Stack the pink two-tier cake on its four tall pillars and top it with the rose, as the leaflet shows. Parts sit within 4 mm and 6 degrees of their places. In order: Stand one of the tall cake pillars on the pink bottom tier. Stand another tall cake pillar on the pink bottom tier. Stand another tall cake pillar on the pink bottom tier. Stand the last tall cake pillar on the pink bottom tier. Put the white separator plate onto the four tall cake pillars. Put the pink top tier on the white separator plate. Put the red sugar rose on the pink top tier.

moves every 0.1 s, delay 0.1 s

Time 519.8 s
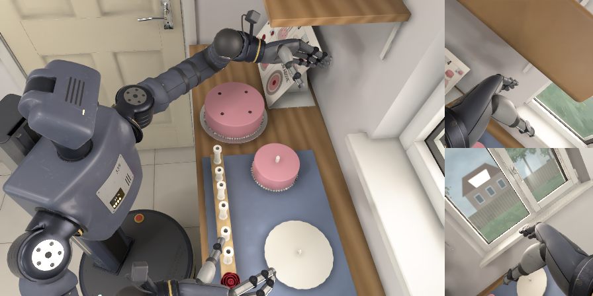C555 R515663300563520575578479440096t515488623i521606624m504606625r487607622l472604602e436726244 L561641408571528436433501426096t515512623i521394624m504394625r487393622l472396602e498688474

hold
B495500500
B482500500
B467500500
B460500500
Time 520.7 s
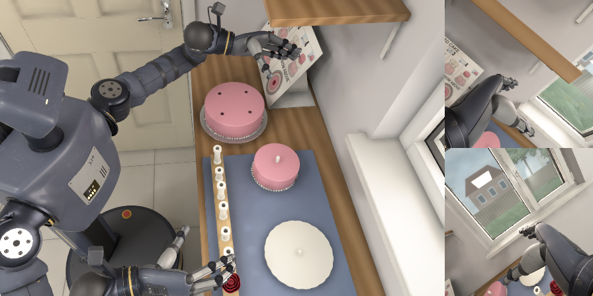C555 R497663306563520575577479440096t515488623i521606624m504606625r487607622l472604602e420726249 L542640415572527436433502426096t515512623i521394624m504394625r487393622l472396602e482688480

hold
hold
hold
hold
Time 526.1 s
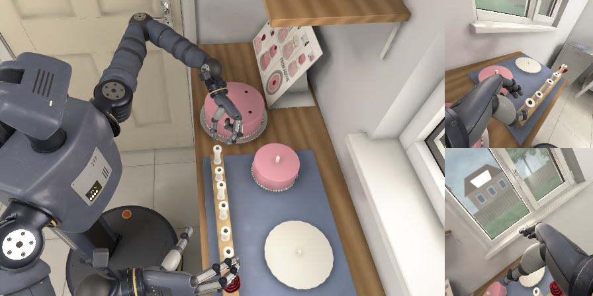C555 R498663306563520575578479440096t515488623i521606624m504606625r487607622l472604602e420726249 L505711408471568433408499540034t516477624i523429625m506428625r490460565l479461559e436677502

L497510491500500499500
L496512488i500499500
L495512489t500496500i500504500m500503500
L496510491t500494500i500505500m500505500
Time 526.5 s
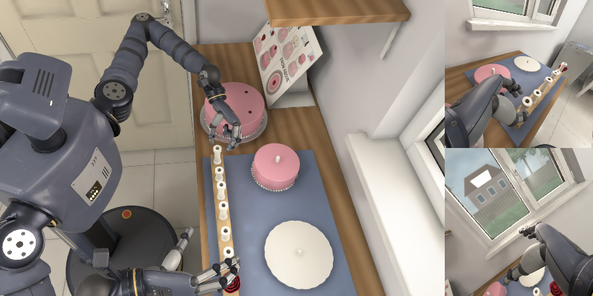C555 R498663306563520575578479440096t515488623i521606624m504606625r487607622l472604602e420726249 L504715404471568433408500540039t515480624i524426625m506427625r490460566l478461560e438677502

L497508493i500505500m500505500
L498505495t500495500i500505500m500505500
L498503497t500496500i500505500m500505500
L499501498t500496500i500506500m500505500
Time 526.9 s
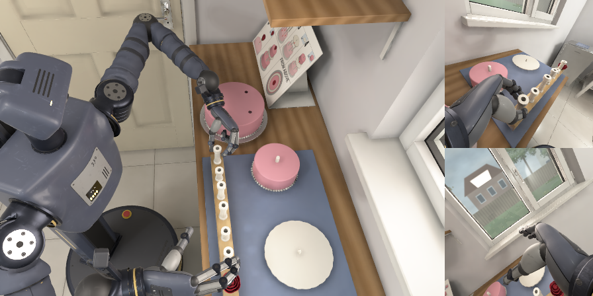C555 R498663306563520575578479440096t515488623i521606624m504606625r487607622l472604602e420726249 L502719401471568433408500540025t515473624i524433626m506433625r490460566l478461560e439678501

Lt500496500i500506500m500505500
Lt500496500i500506500m500505500
Lt500496500i500506500m500505500
Lt499500500i500501500m500505500
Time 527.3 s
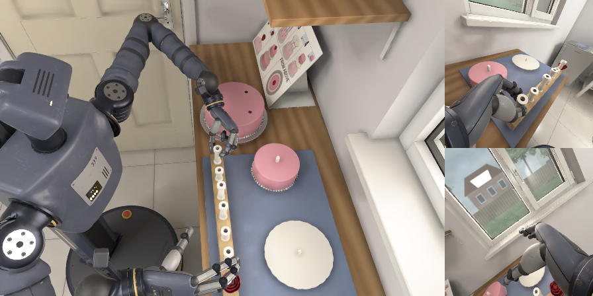C555 R498663306563520575578479440096t515488623i521606624m504606625r487607622l472604602e420726249 L502719401471569433408500540016t515470625i524439626m506439625r490460566l478461560e440678501

Lt500498499i500502499m500501499
Lt500492498i499505499m500502499r500500499
Lt501485496i499508498m500504498r500500497l501500497
Lt501483495i498509497m500506497
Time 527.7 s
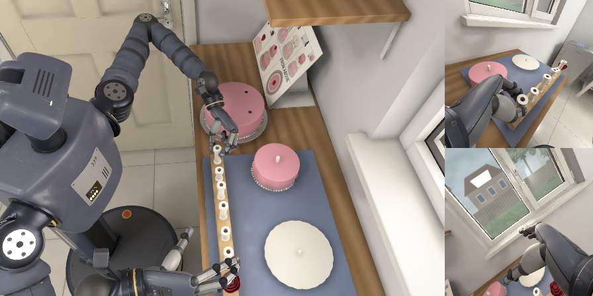C555 R498663306563520575578479440096t515488623i521606624m504606625r487607622l472604602e420726249 L502719401471569433408500540014t515470625i524440626m506441625r490460565l479461559e440678501

L500497500r500500497
L500492500t502484495i498509497m500507497r500500497l501500498
L500484500l501500498
L500476500r500500497l500500498
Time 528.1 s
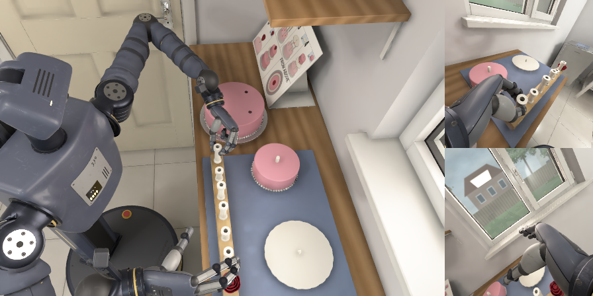C555 R499663306563520575578479440096t515488623i521606624m504606625r487607622l472604602e420726249 L502716401471569433408500540013t515469624i524441626m507441625r490460562l479461556e439678501

L502469504500499500500r500500497l500500498
L505465510500497500500
L512469522500492500500r500499498l500499498
L519476535500487500500
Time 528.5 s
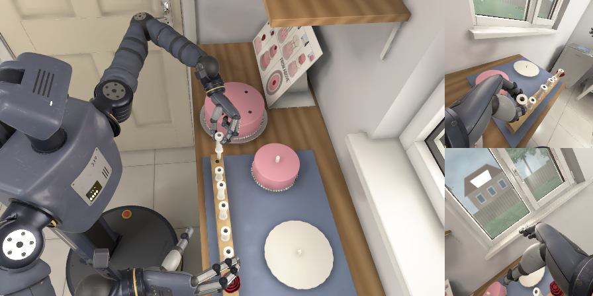C555 R498663305563520575578479440096t515488623i521606624m504606625r487607622l472604602e420726249 L504703404474569432407500536012t515468624i524441626m507441625r490460559l479461553e437677502

L522482542500485500500
L523485543501484500500r500499499l500499499e482499501
L524488543501484500500e484499501
L525490544501484500500
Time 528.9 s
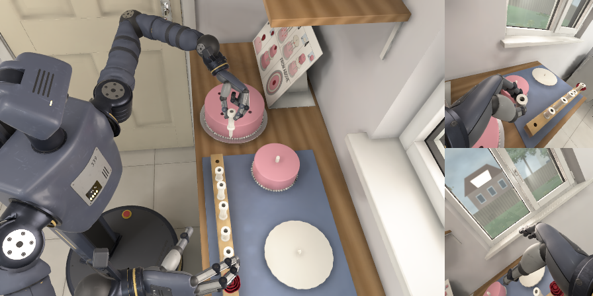C555 R498663306563520575578479440096t515488623i521606624m504606625r487607622l472604602e420726249 L514696421489569429401500514012t515468624i524441626m507441625r490459557l478459552e429675502

L525493543501484500500r499499499l500499499
L523495541501483500500
L520498537501483500500
L517501531501484500500
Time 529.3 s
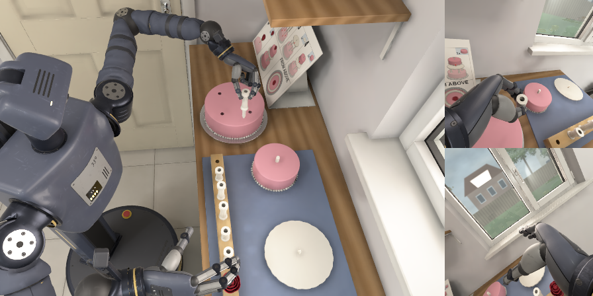C555 R498663306563520575578479440096t515488623i521606624m504606625r487607622l472604602e420726249 L525693440507570429400500490012t515468624i524441626m507441625r490458556l478458551e424673502

L512506522501486500500
L508509514501487500500
L504507507
L501502502500497499500
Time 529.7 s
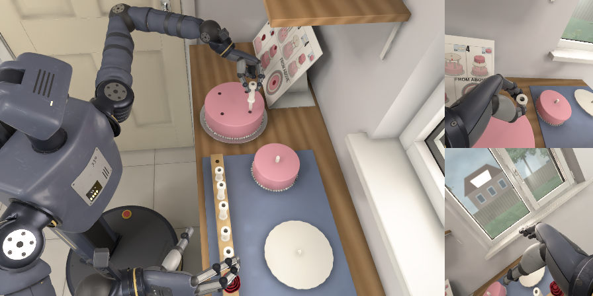C555 R498663306563520575578479440096t515488623i521606624m504606625r487607622l472604602e420726249 L530696448520571432404500471012t515468624i524441626m507441625r490458556l478458551e422669501

hold
hold
L500506500501500502500
L500511500
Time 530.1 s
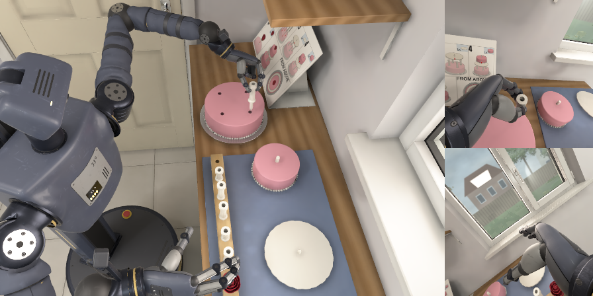C555 R498663306563520575578479440096t515488623i521606624m504606625r487607622l472604602e420726249 L531696449522571433405500470012t515468624i524441626m507441625r490458556l478458551e421668501

L501514500
L500516500500500501500
L499519500
L499521500
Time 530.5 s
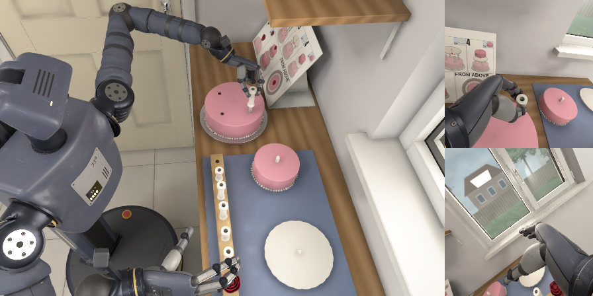C555 R498663306563520575578479440096t515488623i521606624m504606625r487607622l472604602e420726249 L531703449520572433405498470012t515468624i524441626m507441625r490458556l478458551e422668501

L500520500
L500516500
L500511500
L500507500
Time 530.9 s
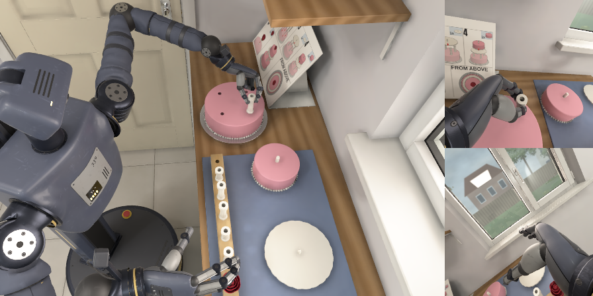C555 R499663306563520575578479440096t515488623i521606624m504606625r487607622l472604602e420726249 L531710449520572433405498470012t515468624i524441626m507441625r490458556l478458551e422668501

hold
hold
hold
Lt502488497i499506498m499505498r500499500
Lt500496499i500502499m500502499
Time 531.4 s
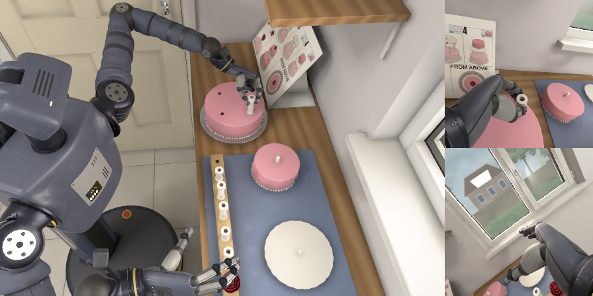C555 R498663306563520575578479440096t515488623i521606624m504606625r487607622l472604602e420726249 L531711449520572433405498470012t516468624i524441626m507441625r490458556l478458551e423668501

Lt500501500i500499500m500499500r500501500
Lt500502500i500498500m500498500r500501500
L500500500t500503500i499497500m500497500
Lt500504500i500496500m500496500
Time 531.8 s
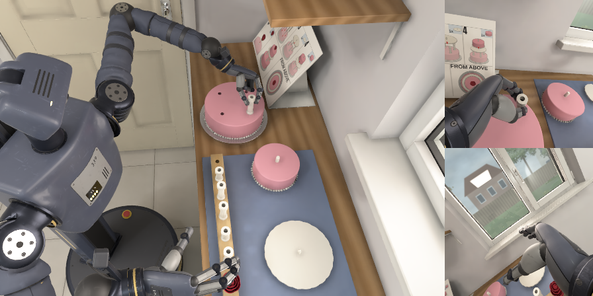C555 R498663306563520575578479440096t515488623i521606624m504606625r487607622l472604602e420726249 L531712449520572433405498470016t516471625i524439626m507439625r490458556l478458551e423668501

Lt499511500i500487500m500488500r500500503l500502504
Lt499508500m500489500r500501504l500501503
Lm500492500r500501507l501502505
Ll500500503
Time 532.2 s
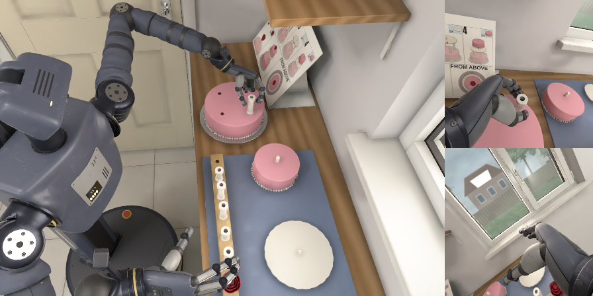C555 R498663306563520575578479440096t515488623i521606624m504606625r487607622l472604602e420726249 L531711449520572433405498470037t515480625i524427626m507428625r490459560l478459554e423668501

Lr500500504l500500503
Lr500500502l500500502
Lr500500502
hold
Ll501500501
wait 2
L499489503l500501501
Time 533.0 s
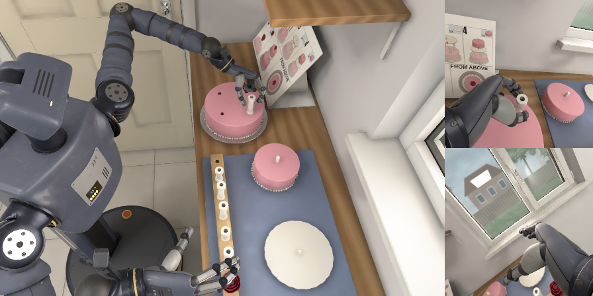C555 R498663306563520575578479440096t515488623i521606624m504606625r487607622l472604602e420726249 L531711449520572433405498470039t515480625i524426626m507426625r490460566l479460559e423668501

L499478505500501500500
L504468500500504499500
L511465491500508500500
L515472473499512500500
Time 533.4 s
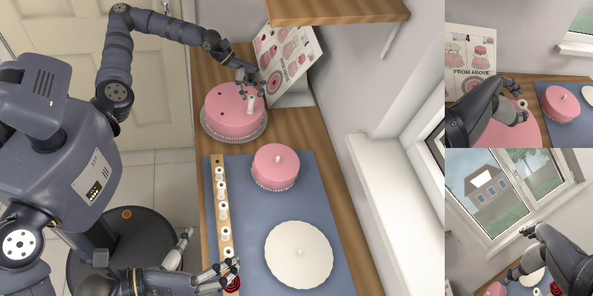C555 R498663306563520575578479440096t515488623i521606624m504606625r487607622l472604602e420726249 L531703450519571433404499472039t515480625i524426626m507426625r490460566l478461560e422669501

L515483458499514500500
L510494449499515500500
L502501446499515500500
L495505446499515499500
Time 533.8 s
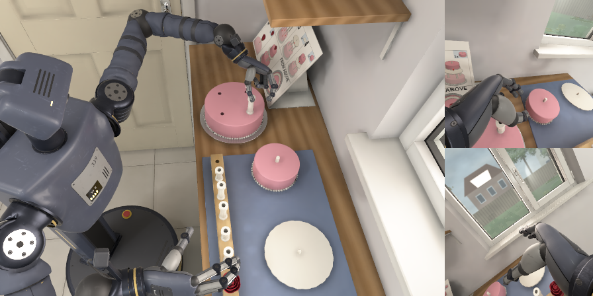C555 R499663306563521575578479440096t515488623i521606624m504606625r487607622l472604602e420726249 L536695434505571430400498491039t515480625i524426626m507426625r490460566l478461560e438675501

L490507448499515499500
L486510449499515500500
L483512450499515500500
L480513452499515500500
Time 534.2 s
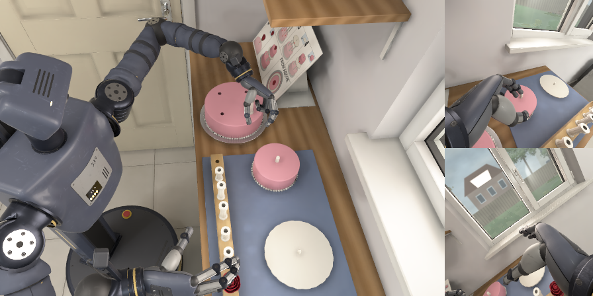C555 R498663306563520575578479440096t515488623i521606624m504606625r487607622l472604602e420726249 L532698411489570429401499514039t515480625i524426626m507426625r490460566l478461560e451680498

L477513453499515500500
L475513454499515500500
L474514456498515500500e524510488
L476515462498515500500
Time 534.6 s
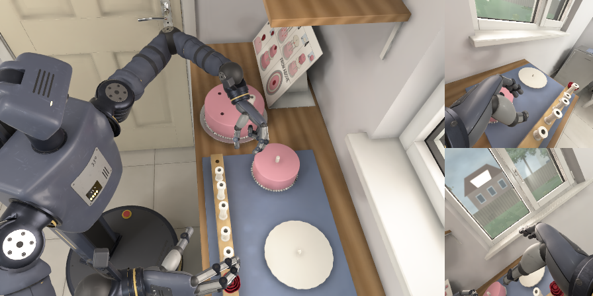C555 R498663306563520575578479440096t515488623i521606624m504606625r487607622l472604602e420726249 L522704391474569433406499535039t515480625i524426626m507426625r490460566l478461560e462686494

L478514467499515499500
L482514475499513500500
L486512482499510500500
L492508490
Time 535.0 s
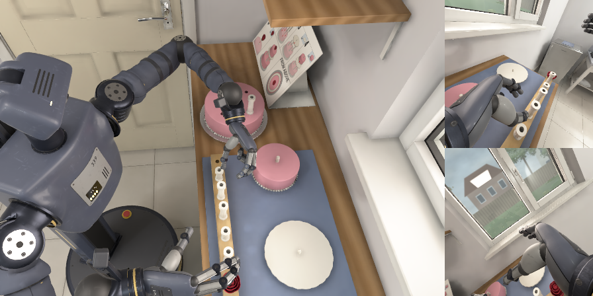C555 R498663306563520575578479440096t515488623i521606624m504606625r487607622l472604602e420726249 L512710377460568439416500555039t515480625i524426626m507426625r490460566l478461560e470691489

hold
L500500500500500500500
hold
hold
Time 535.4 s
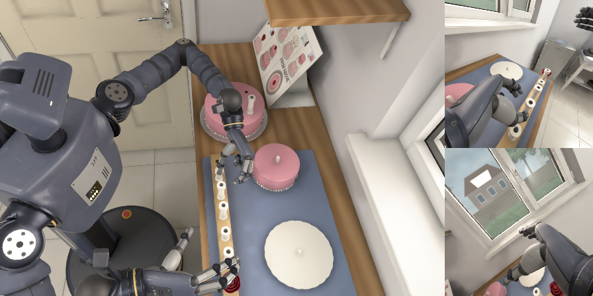C555 R498663306563520575578479440096t515488623i521606624m504606625r487607622l472604602e420726249 L510712374457568440419500558039t515480625i524426626m507426625r490460566l478461560e472692487

L497504496
L493508491
L492510489
L493510490t500495500i500506500m500504500
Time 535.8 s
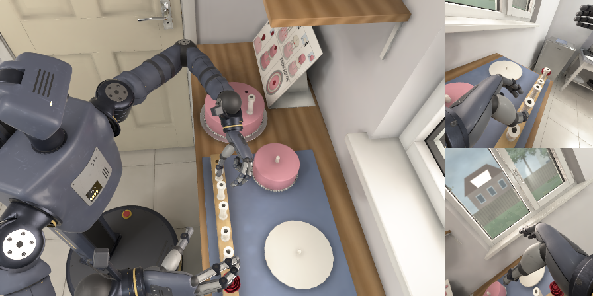C555 R498663306563520575578479440096t515488623i521606624m504606625r487607622l472604602e420726249 L508714373457568440419500558039t515480625i524426626m507426625r490460566l478461560e473693487

L494509492t500494500m500505500
L495507494i500507500
L497504496500499500500t500495500i500507500m500505500
L498502497t500496500i500507500m500505500
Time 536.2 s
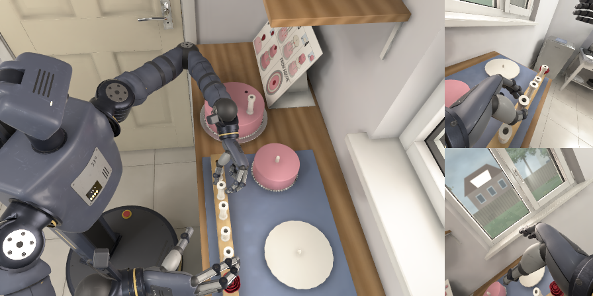C555 R498663306563520575578479440096t515488623i521606624m504606625r487607622l472604602e420726249 L506717369457568440419500558029t515475625i524432626m507431625r490460566l478461560e474694485

Lt500495500i500507499m500505500
Lt500495500i500507499m500505500
L500500500t500500499i500502499m500505500
Lm500505500
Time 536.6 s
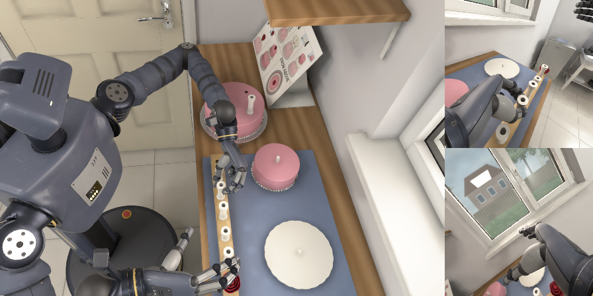C555 R498663306563520575578479440096t515488623i521606624m504606625r487607622l472604602e420726249 L505718368458568440418500557019t515471625i524439626m507437625r490460566l478461560e474695485

Lt501500500m500505500
Lm500505500
Li499500500m499500500
Lt501493499i499502500m499502499
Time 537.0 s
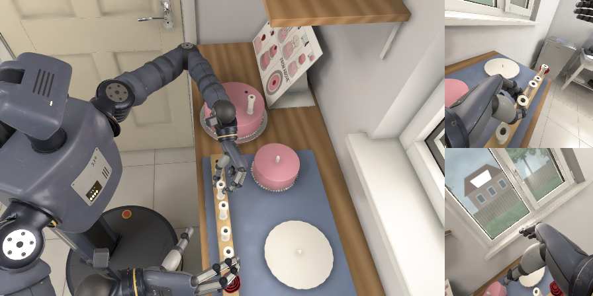C555 R498663306563520575578479440096t515488623i521606624m504606625r487607622l472604602e420726249 L506718368458568440418500558018t515473625i524439625m507442626r490460566l478461560e474695485

L500499500t501487497i499505499m499504498r500500497l501500497
L500496500t501485496i499507498m500507497
L500491500t501487496r500500497
L500482500t501486496i499509497m500509496r500500497l501499497
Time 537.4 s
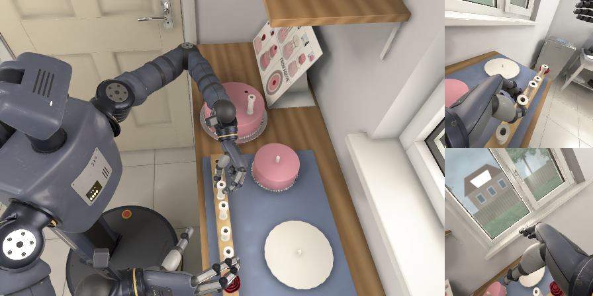C555 R499663306563520575578479440096t515488623i521606624m504606625r487607622l472604602e420726249 L506717368458568440418500557015t514470624i524439626m506442626r490460564l479461557e474695485

L499473501
L499463503500499501500r500500497
L499456507500497501500r500500497l500500498
L500455518500493500500
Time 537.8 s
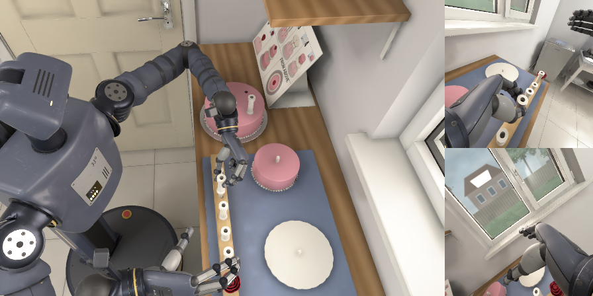C555 R499663306563520575578479440096t515488623i521606624m504606625r487607622l472604602e420726249 L505707369458568440418500557014t514470624i525440625m507442625r490460561l479460554e475692485

L500458529500488500500r500499497l500500498
L500464538500484500500
L501469543500482500500
L501475546500482501500t502486496r500499499l500499499
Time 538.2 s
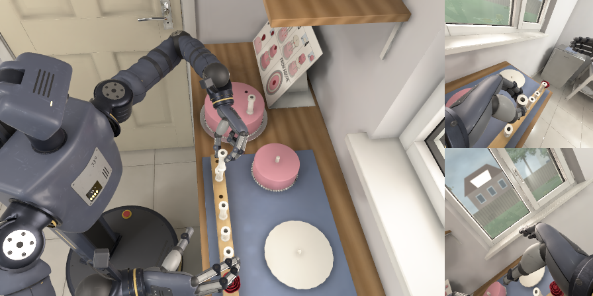C555 R499663306563520575578479440096t515488623i521606624m504606625r487607622l472604602e420726249 L506689380469568433410500543014t514470624i525440625m507442625r490459557l479460552e467685491

L502479547501482501500
L503482549501482500500
L505485550500482500500r499499499l500499499e453492512
L505488551500482500500e455496508
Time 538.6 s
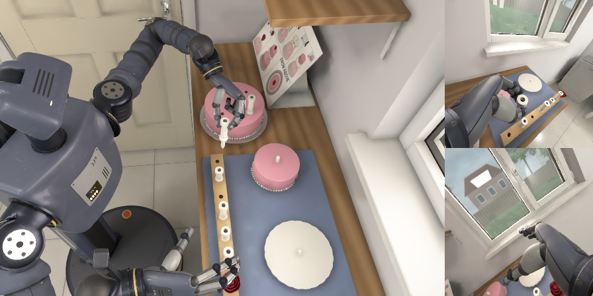C555 R499663306563520575578479440096t515488623i521606624m504606625r487607622l472604602e420726249 L508679400488568428401499516014t515470624i525440625m507442625r490458557l478459551e446679500

L506491551501482500500
L507494550501482501500
L508496550501482501500
L508499550501482500500
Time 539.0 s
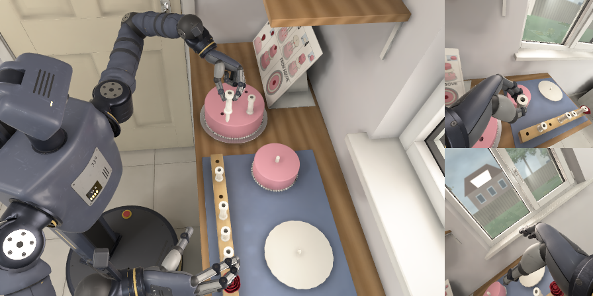C555 R498663306563520575578479440096t515488623i521606624m504606625r487607622l472604602e420726249 L511675422507568427401499489014t515470624i525440625m507442625r490458556l478458550e428677502

L509501550500482500500e471498498
L511504550500481500500
L512508549501481500500
L513512547501482501500
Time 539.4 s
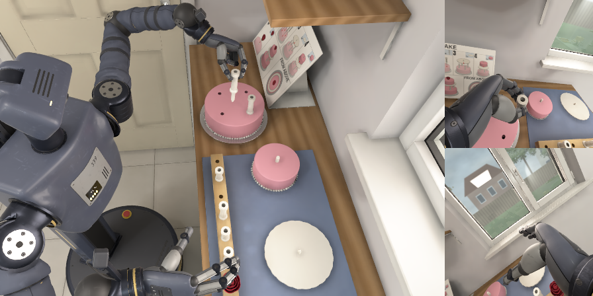C555 R498663306563520575578479440096t515488623i521606624m504606625r487607622l472604602e420726249 L516675443526568432407499463014t515470624i525440625m507442625r490458556l478458550e414676502

L514515545501482500500
L515520542501481500500
L515523537501481500500e496493498
L513525528500481500500e500495499
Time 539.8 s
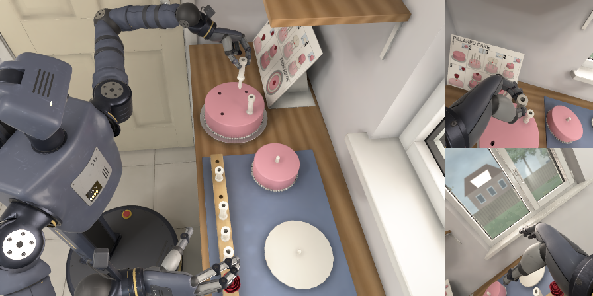C555 R498663306563520575578479440096t515488623i521606624m504606625r487607622l472604602e420726249 L522682463543569442420499440014t515470624i525440625m507442625r490458556l478458550e408672500

L510526519500482500500e502496500
L506523511501485500500
L503518505501489500500
L501511501
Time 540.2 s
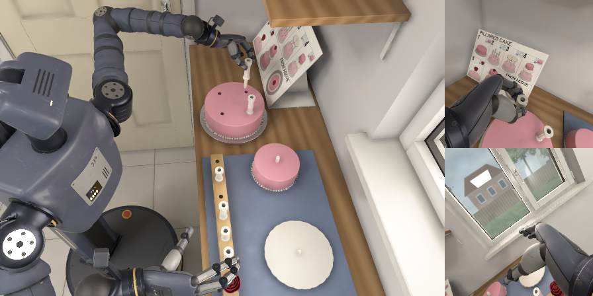C555 R499663306563520575578479440096t515488623i521606624m504606625r487607622l472604602e420726249 L527692473556569455438499421014t515470624i525440625m507442625r490458556l478458550e408671500

L500504500500498500500
hold
hold
L501505500502500499500
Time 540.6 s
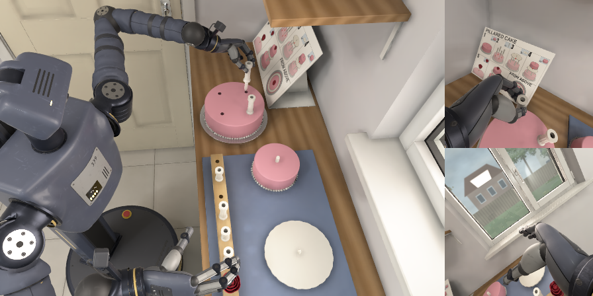C555 R498663306563520575578479440096t515488623i521606624m504606625r487607622l472604602e420726249 L528695474558569458442499418014t515470624i525440625m507442625r490458556l478458550e409671500

L501511500504500498500
L500515500
L500516500
L500518500
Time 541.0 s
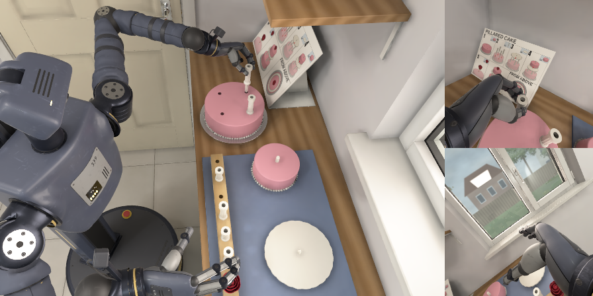C555 R499663306563520575578479440096t515488623i521606624m504606625r487607622l472604602e420726249 L528699474560570460442503418014t515470624i525440625m507442625r490458556l478458550e409671500

L500520499
L500520500
L500517500
L499511500
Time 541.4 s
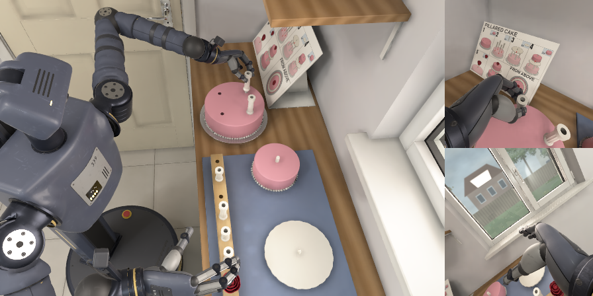C555 R498663306563520575578479440096t515488623i521606624m504606625r487607622l472604602e420726249 L528708474560570460442503418014t515470624i525440625m507442625r490458556l478458550e409672500

L499506500
L500503500
hold
hold
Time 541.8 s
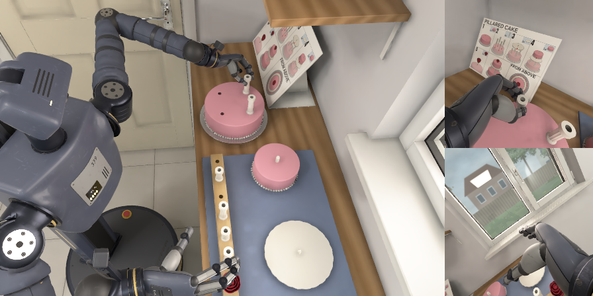C555 R498663305563520575578479440096t515488623i521606624m504606625r487607622l472604602e420726249 L528711474560570460442503418014t515470624i525440625m507443625r490458556l478458550e409673501

Lt500489497i498506498m499506498
Lt500496499i499502499m500502499
L500500500t500501500i500499500m500499500
Lt500502500i501498500m500498500
Lt500503500i501497500m500497500
